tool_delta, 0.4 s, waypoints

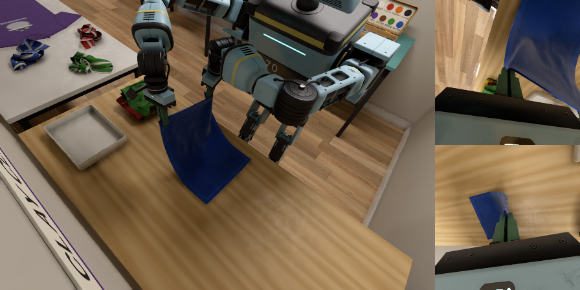R -130 605 579, 11 98 -18, -72 21 66, 3. L 27 601 743, -12 99 13, -48 5 -88, 3. Base. Camera 844, 8 78 62, 100 -10 0

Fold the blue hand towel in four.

R501499500499500500498 L501501500501499500502 B500492500
